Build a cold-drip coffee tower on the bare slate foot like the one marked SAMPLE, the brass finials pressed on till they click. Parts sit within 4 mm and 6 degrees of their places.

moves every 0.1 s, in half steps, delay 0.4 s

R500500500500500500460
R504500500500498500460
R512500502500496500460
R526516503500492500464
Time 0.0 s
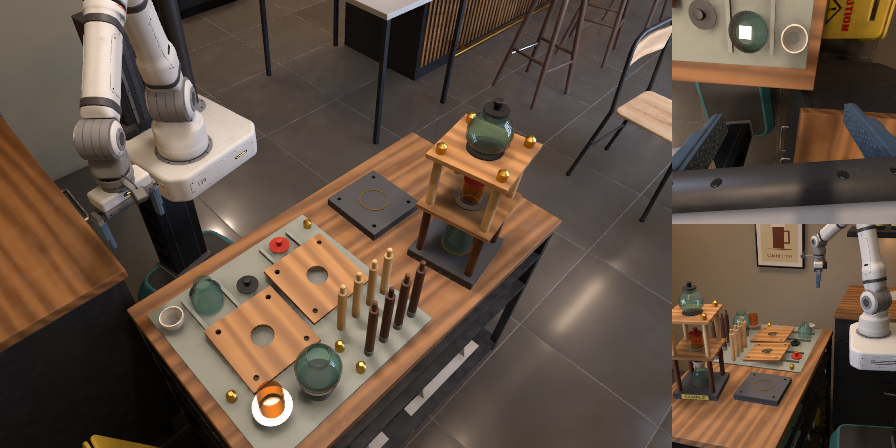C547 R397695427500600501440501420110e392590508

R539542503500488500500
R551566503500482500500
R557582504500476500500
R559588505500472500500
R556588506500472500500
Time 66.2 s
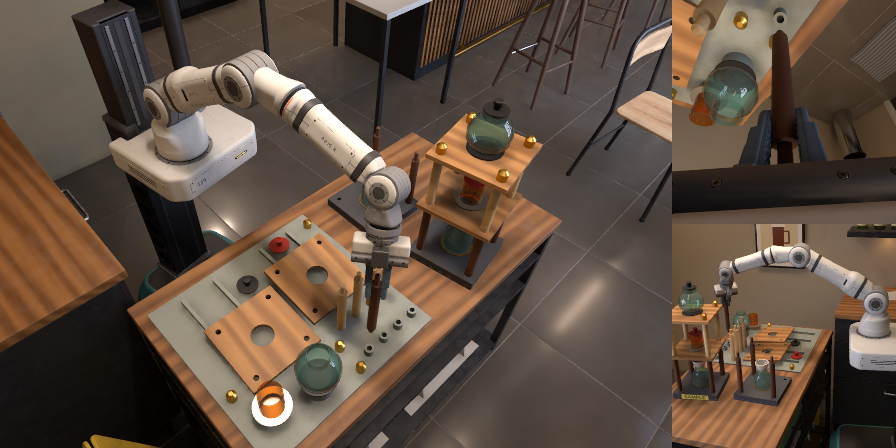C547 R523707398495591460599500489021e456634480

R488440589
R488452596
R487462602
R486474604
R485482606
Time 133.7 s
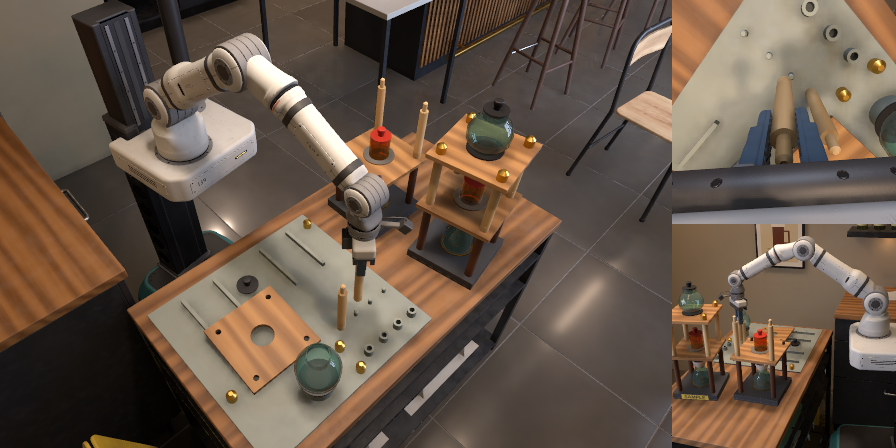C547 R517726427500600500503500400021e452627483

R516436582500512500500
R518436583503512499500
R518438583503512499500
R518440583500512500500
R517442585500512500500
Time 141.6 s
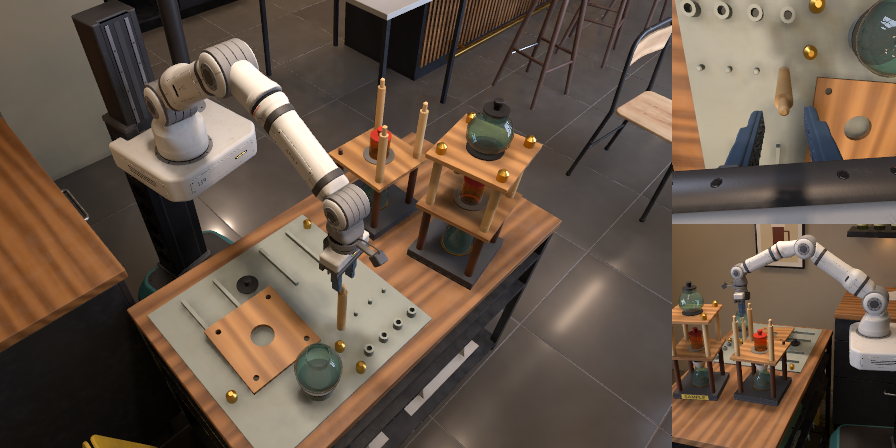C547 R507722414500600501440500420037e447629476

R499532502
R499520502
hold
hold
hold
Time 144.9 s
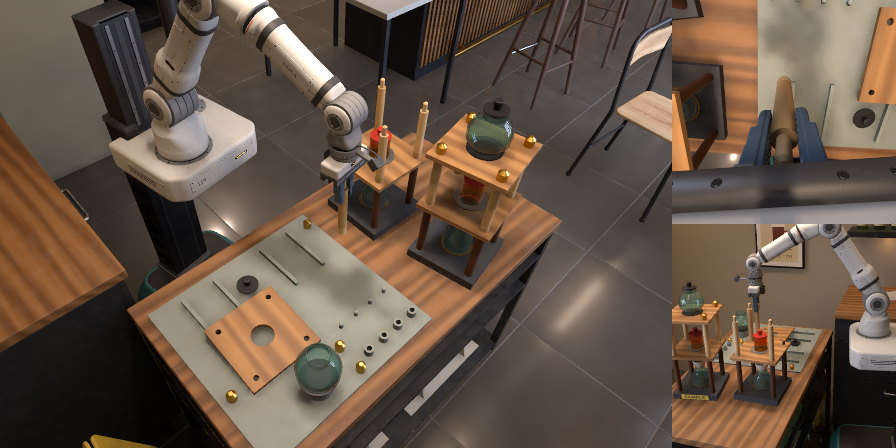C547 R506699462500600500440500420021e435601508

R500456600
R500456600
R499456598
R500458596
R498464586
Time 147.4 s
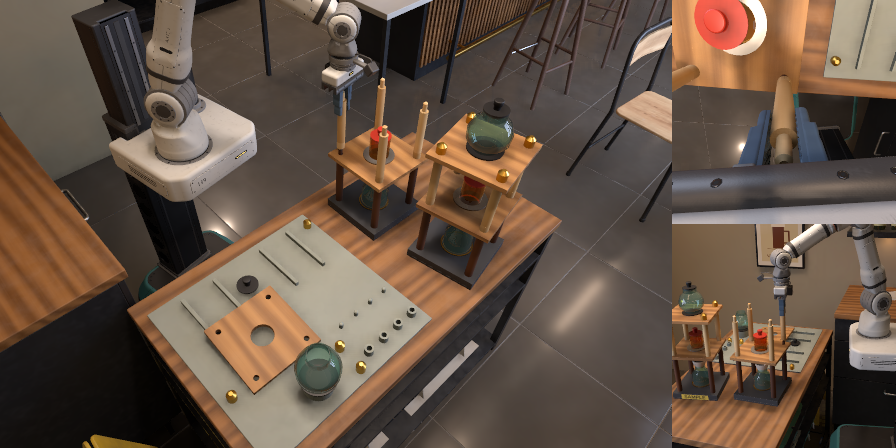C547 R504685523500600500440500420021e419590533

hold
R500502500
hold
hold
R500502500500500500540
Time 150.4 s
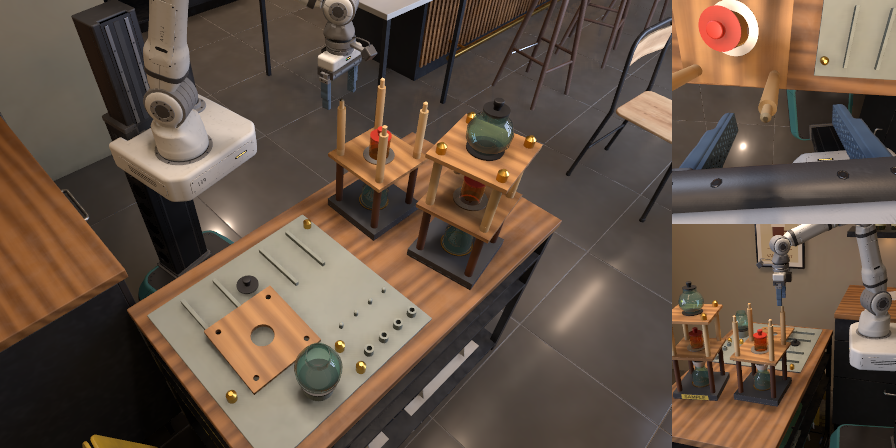C547 R502672518500600500440500420089e413588532

R461542410501504503500
R461548410
R461550413499504502500
R462552415
R462554415500502500500
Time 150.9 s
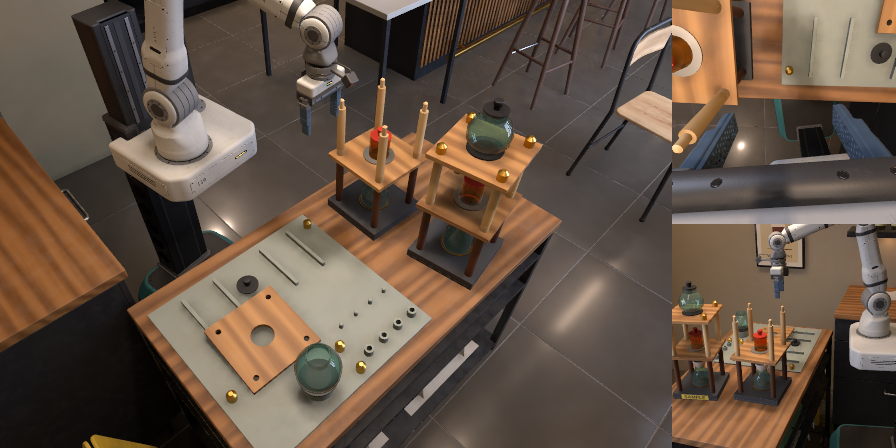C547 R491674491498600501437500422089e410588527

R462554415502504501500
R464556416501504503500
R465556419499504502500
R465558419499504502500
R462560420
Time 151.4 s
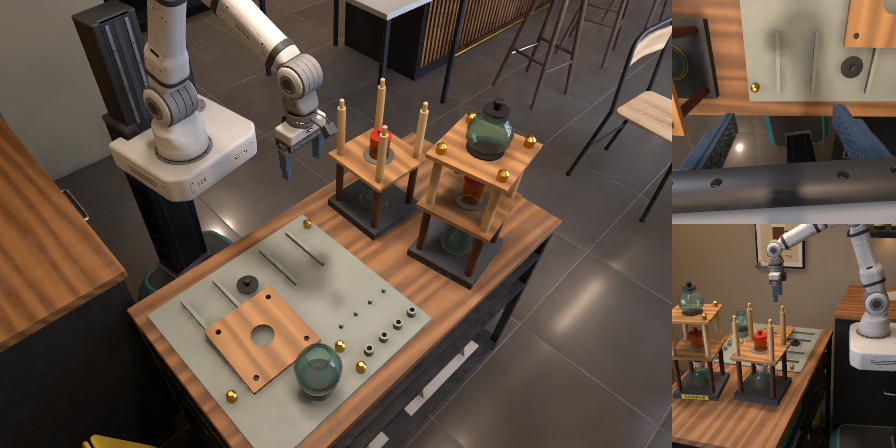C547 R482686470497600502435500424089e415590517

R465560419499502502500
R465560419499504502500
R464562421502504501500
R466562422502504501500
R466562422
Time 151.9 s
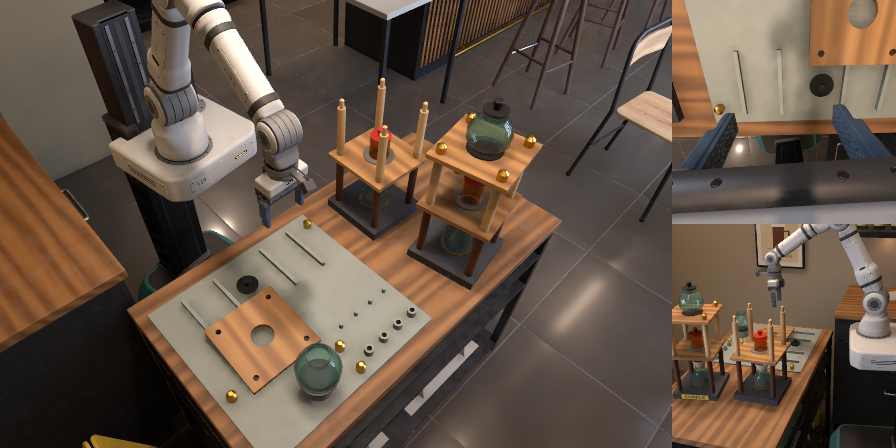C547 R471704445496600504433500426089e420596502

R466562422499502502500
R466564422499502502500
R465564423499504502500
R465564426
R469562428500502500500
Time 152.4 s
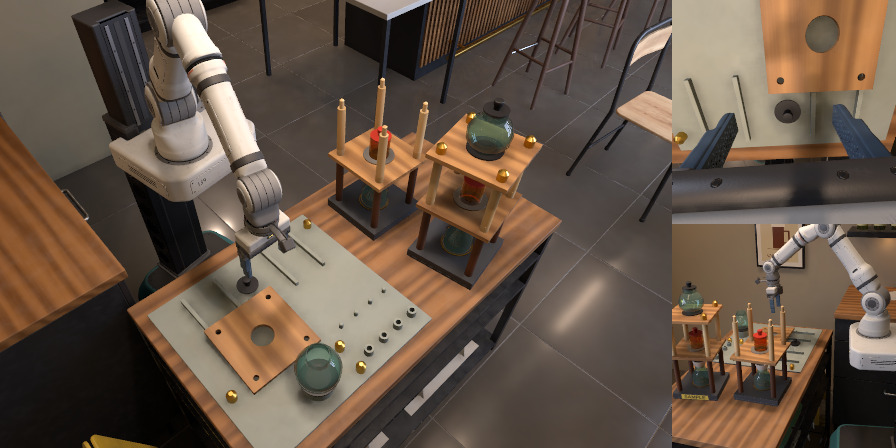C547 R462721423495600506430501428089e424607483

R472556434500502500500
R477546446
R482532463
R489520478
R493510487
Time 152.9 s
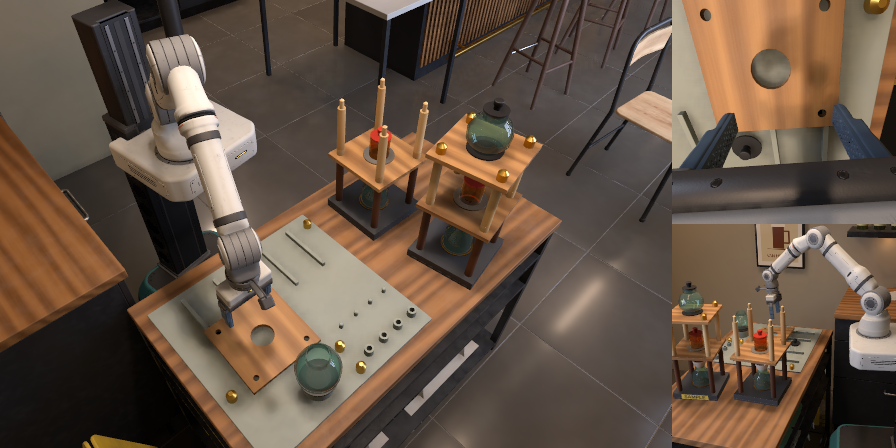C547 R453738402494600506429500430089e424623466

R498504495
hold
hold
hold
R499506502
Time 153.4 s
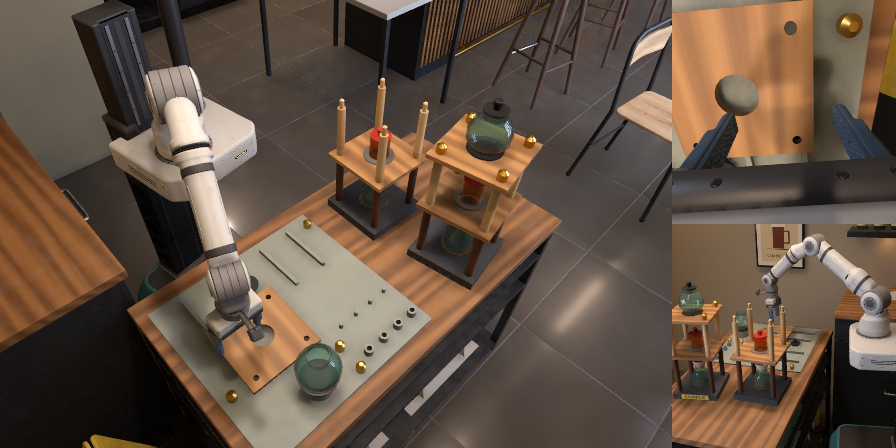C547 R449746393494600506428500430089e423632458

R499518502
R496534503502502501500
R496548503
R496556503
R497558505
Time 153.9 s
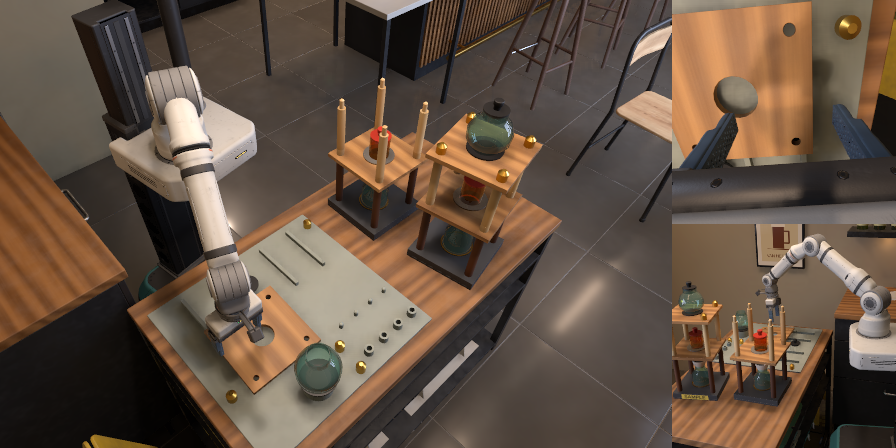C547 R449747393494600506428500430089e423632458

R497554505
R496546503
R497530501
R499520502
hold
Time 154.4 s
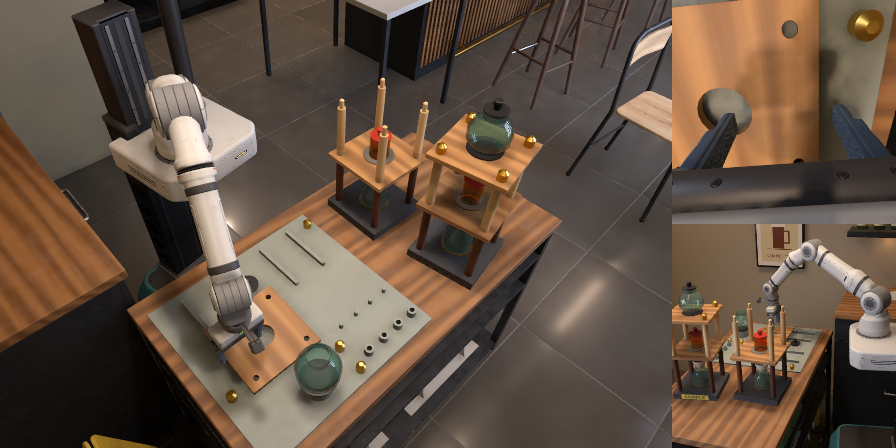C547 R448760394494600507428500431089e424639454

hold
hold
hold
R499500502500500500460
R499500502500500500460
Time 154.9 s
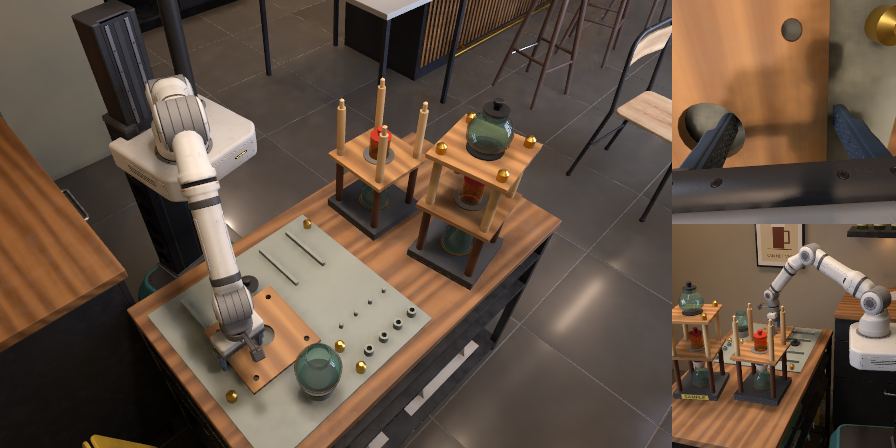C547 R448768394494600507428500431089e425644452

R500500500500500500460
R500500500500500500460
R500500500500500500460
R500500500500500500490
R500494500500500500490
R500484500500500500490
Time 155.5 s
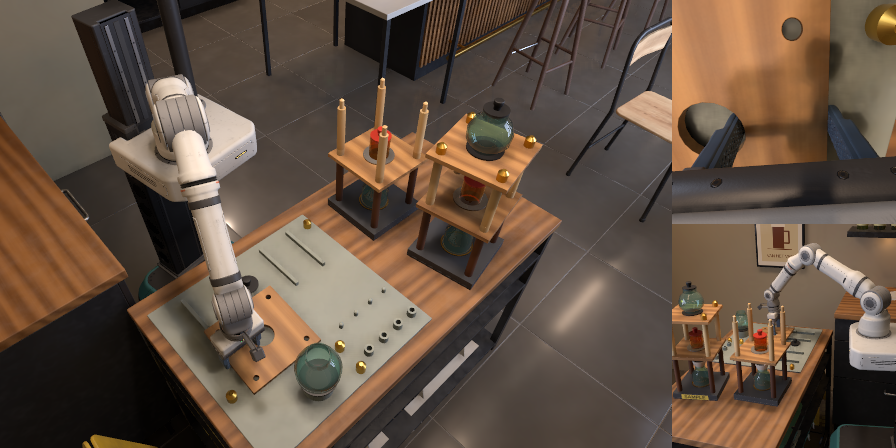C547 R448768394494600507428500431071e425644452

R500472500
R500460500
R501446503
R504434509
R512420520
R521410532501500498500
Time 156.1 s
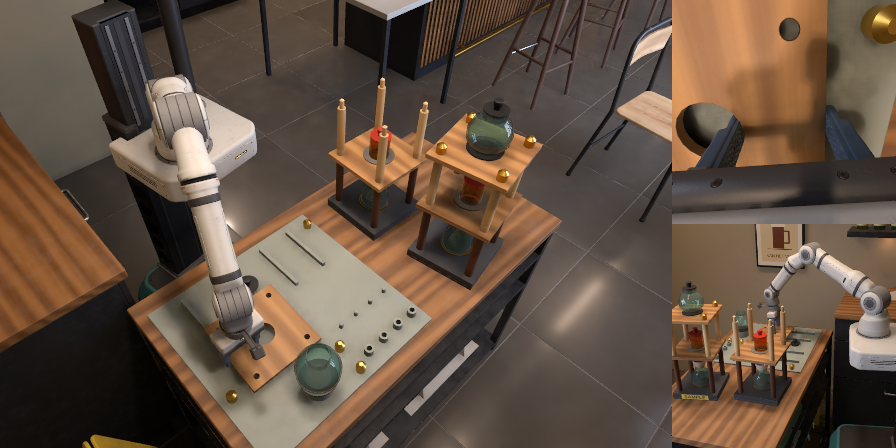C547 R448765394493600506428500431071e425642453

R527404542
R530406549499500497500
R533410552
R534412555
R535414556
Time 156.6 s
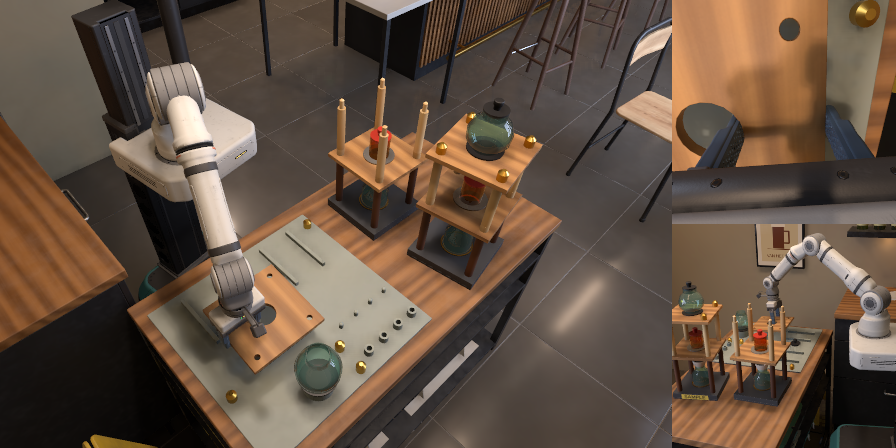C547 R450746398494600506428500431071e424629461

R536416559501500498500
R538418560
R539420562499500497500
R542424564
R541426566
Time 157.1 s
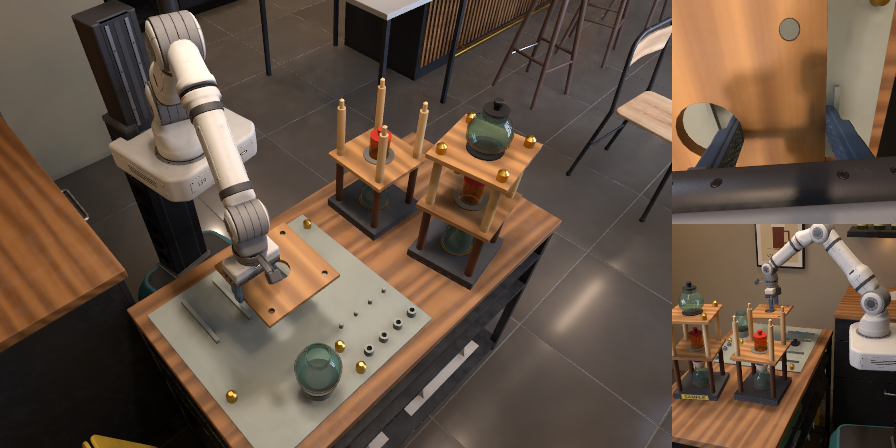C547 R459722412495600505428500431071e423612477

R542428569501500498500
R544430570
R545432572499500497500
R546434573
R546436573
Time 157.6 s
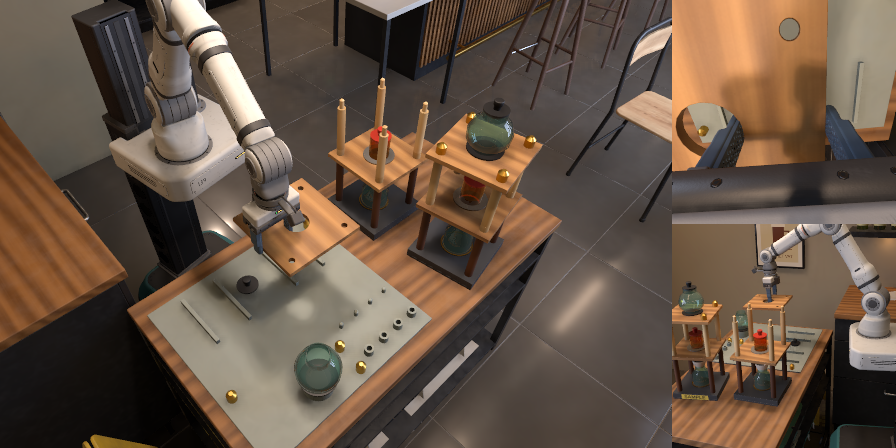C547 R468703428496600504428499431071e422601494

R548440574501500498500
R551446578
R551448581500500496500
R550452583
R552456584
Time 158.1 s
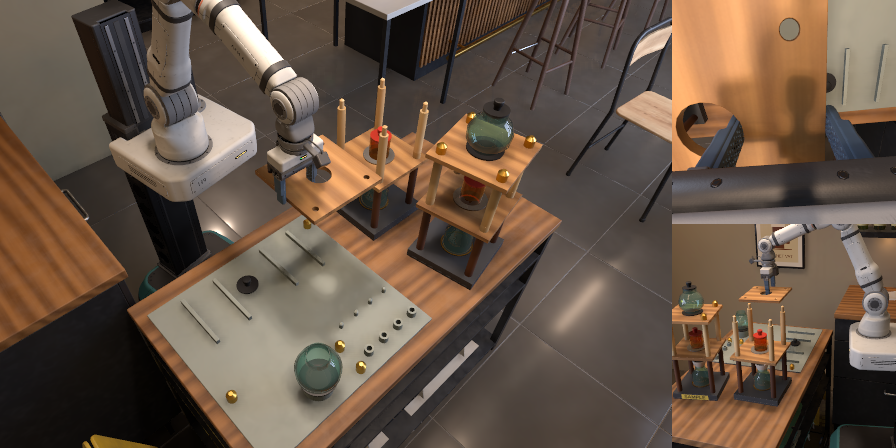C547 R480685447496600503428499431071e419594508

R554462584501500498500
R555466587
R555470587499500497500
R554474589
R555480587
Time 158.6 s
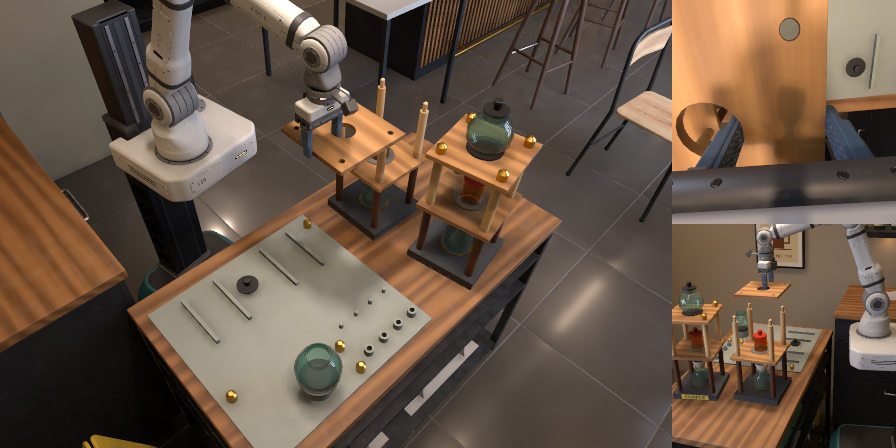C547 R495671471498600502428499431071e419591518

R556486585
R549488577501500498500
R540492563
R528494545
R517496528
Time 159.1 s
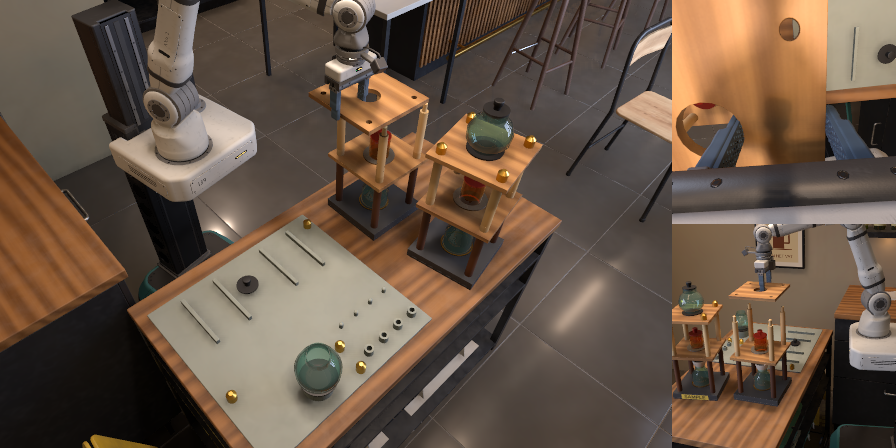C547 R509663495498600500427499431071e423592525

R509498516
R503498506502500496500
hold
R498496499
hold
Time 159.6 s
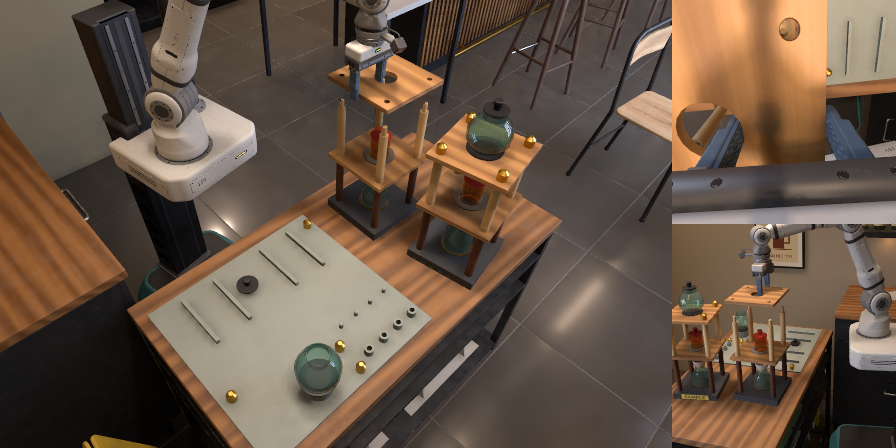C547 R519662511498600500427499431071e429593528

hold
R500508500
R498520499
R500538500
R500548500
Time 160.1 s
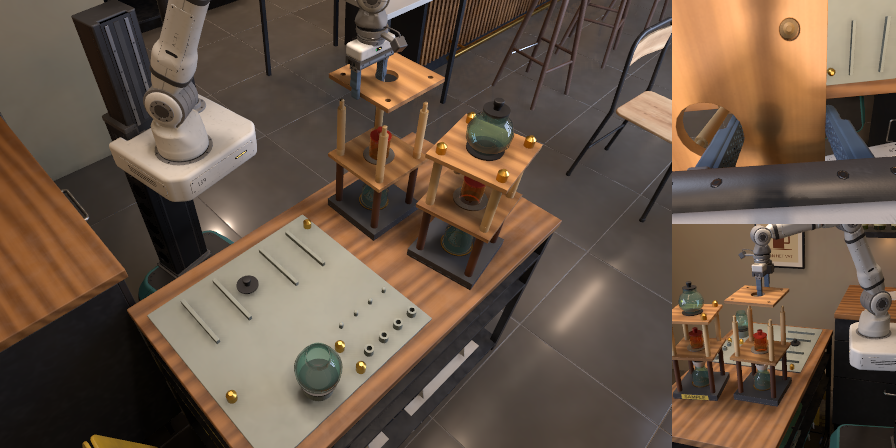C547 R519662511499600500427500431071e428593529

R500542500
R498530499
R497520501
R499514502
R500516500
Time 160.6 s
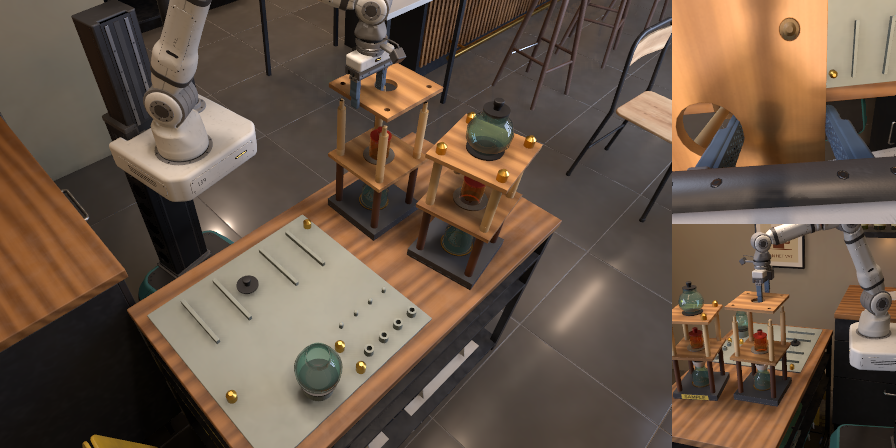C547 R519670511499600500427500431071e429594528

R500520500
R500522500
R499524502
R500522500
R500516500
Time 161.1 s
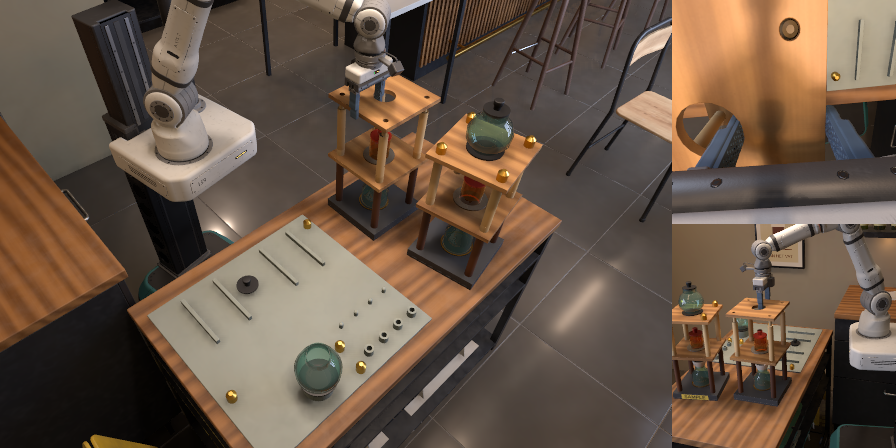C547 R519676511499600500427500431071e431594528

R500506500
hold
hold
hold
R500500500498500499514
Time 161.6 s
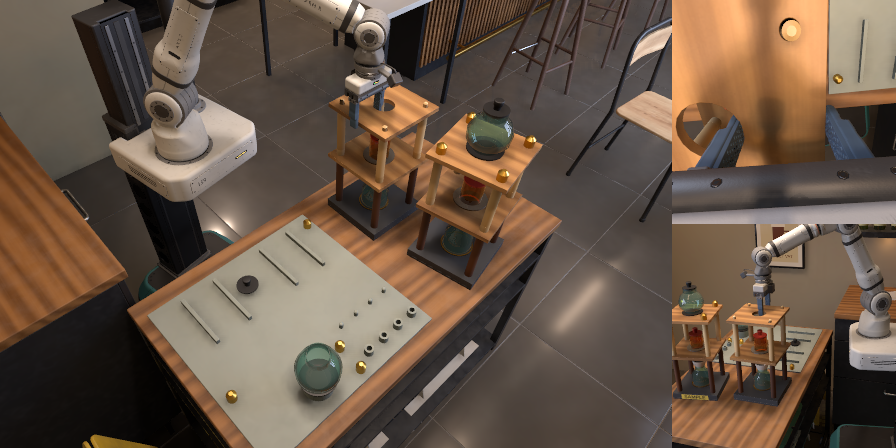C547 R519682511499600500427500431071e432595528

hold
hold
hold
R500494500
R500484500
R497466501
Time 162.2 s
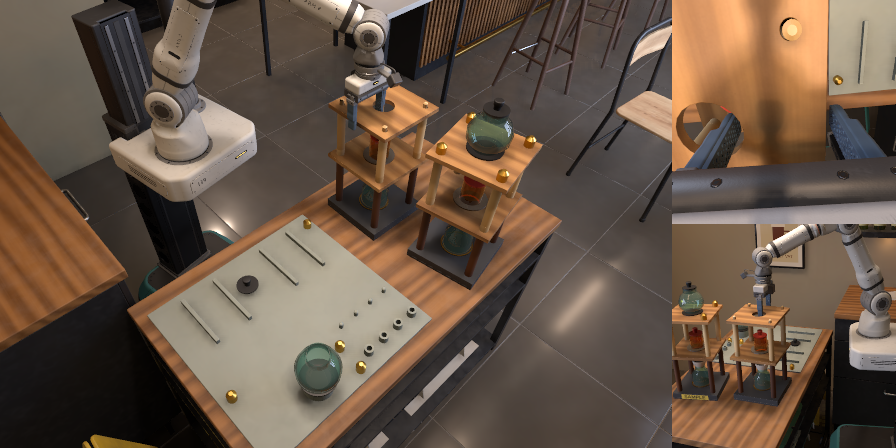C547 R519683511500600500427500431085e432595528

R496444498502502501500
R485428490504506502500
R465422476503512504500
R442438464504514505500
R425472454506516506500
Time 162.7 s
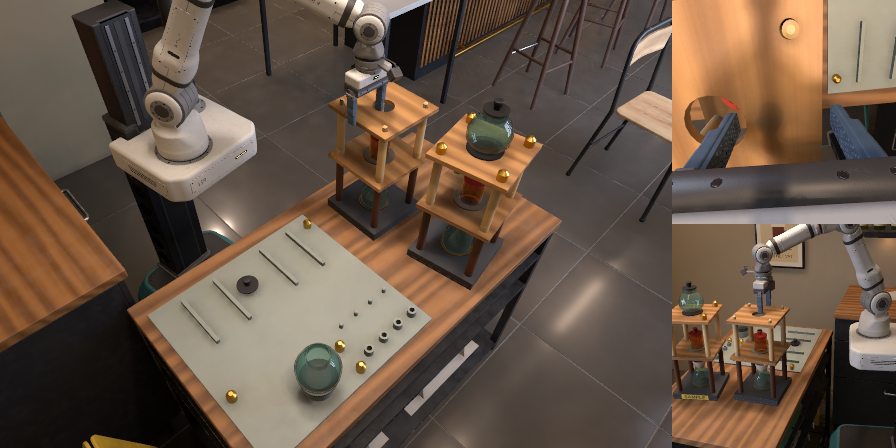C547 R519678511500600500427500431085e431594528

R424516451506518506500
R432554458507520504500
R443578466509522505500
R453588474508522507500
R461594479506522506500
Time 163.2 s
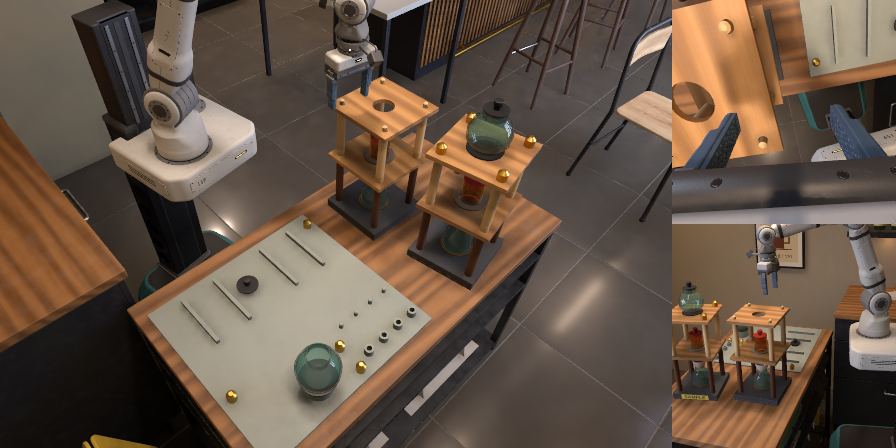C547 R506664502497600504419500441085e421591527

R466598483507522504500
R468598487510522503500
R472598489510520503500
R475600491507520504500
R476602494507520504500
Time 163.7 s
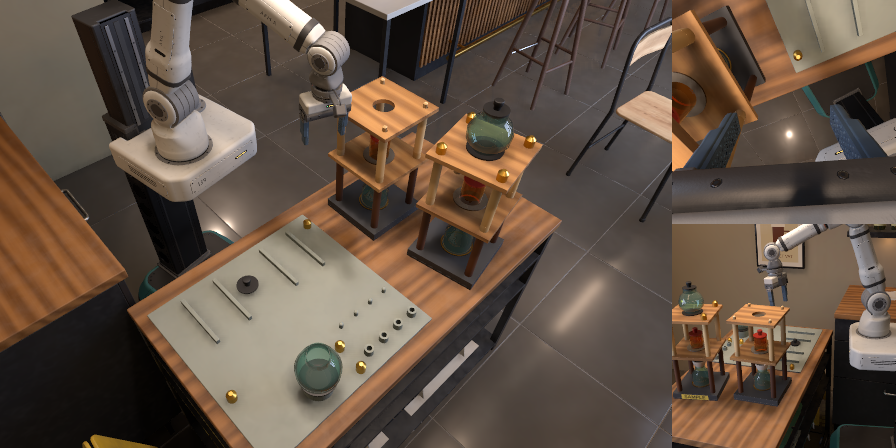C547 R493684495494599512410500456085e418590524

R480602496508520502500
R481602497507520499500
R485600499506518501500
R489596503506516501500
R493588505504514500500
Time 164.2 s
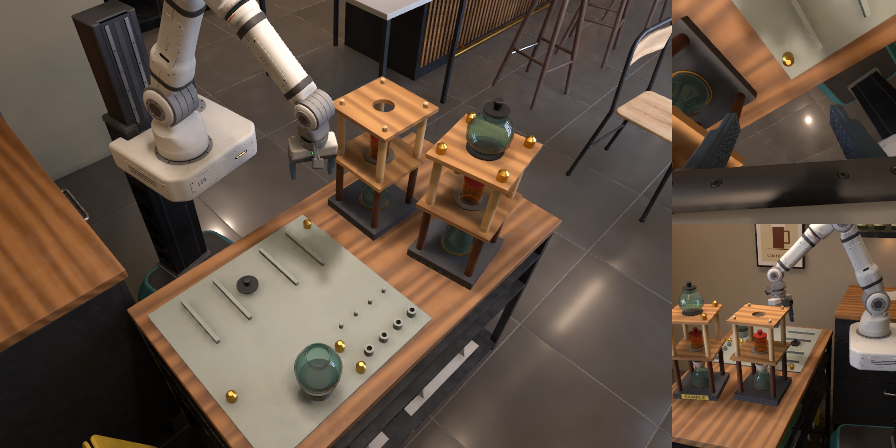C547 R485714492494597522403499477085e426595515

R494572506503510499500
R494550506503506499500
R498532504
R501518503500502500500
hold
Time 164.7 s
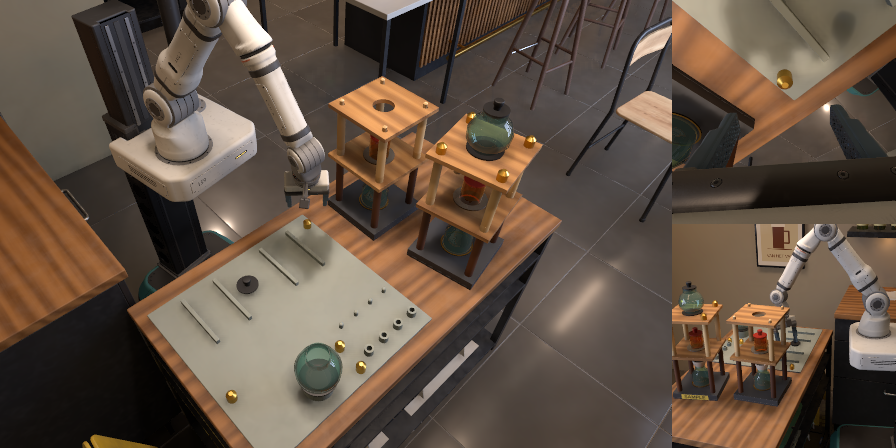C547 R482740492497596528400499492085e439604504

hold
hold
hold
R499506502500500500460
R499516506500500500460
R499532511502500501460
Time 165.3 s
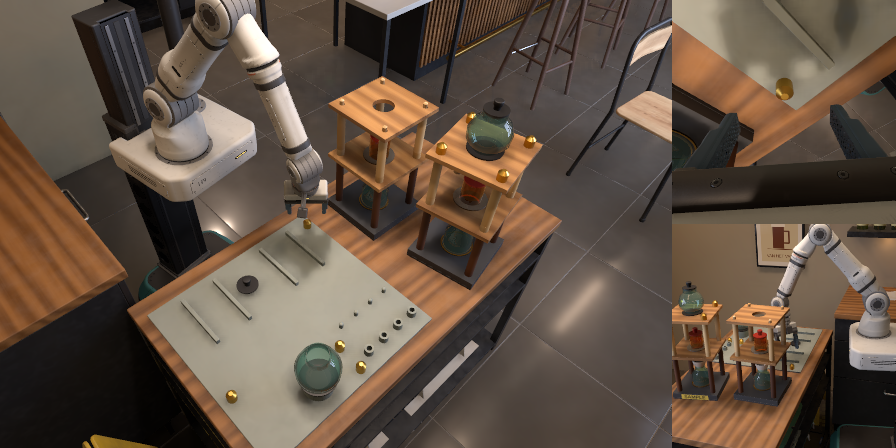C547 R481746493498596529400499495085e444609501

R499546513
R500554516501500498465
R499556518
R499552515
R498544512
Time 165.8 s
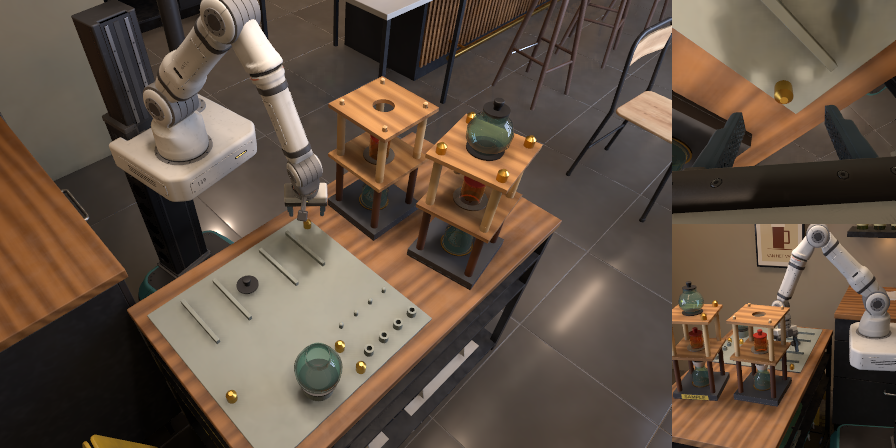C547 R481750495497595530400499495075e446611500

R499530511
R499518506
hold
R500502500
hold
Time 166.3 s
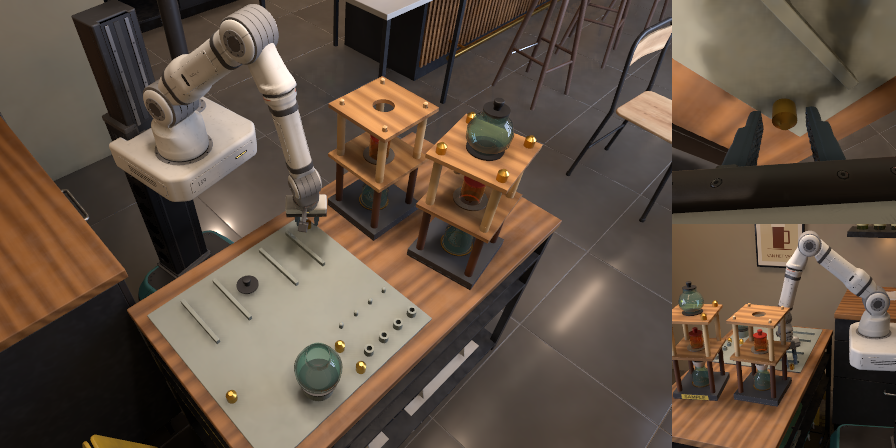C547 R481765499498595530400499495040e455620497

hold
R500498500500500500460
hold
hold
hold
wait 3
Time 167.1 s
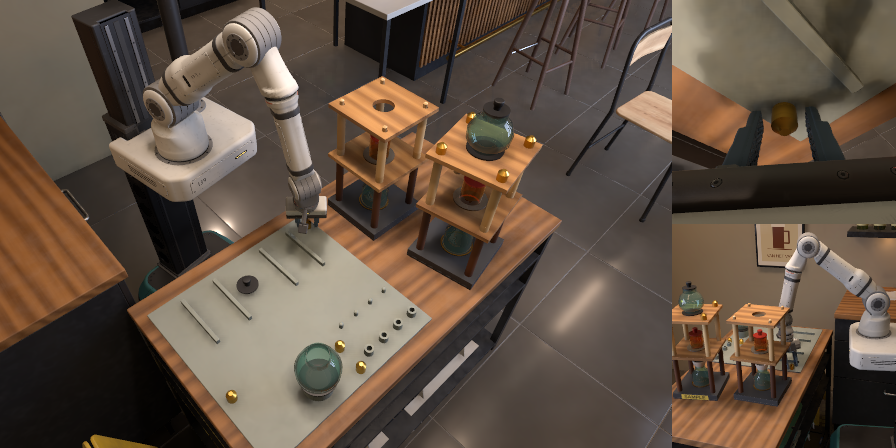C547 R481766499498595530400500495035e456622496

hold
R500494500
R500484500
R499470502
R499460502
R503442499500502500500
R504420497500504500500
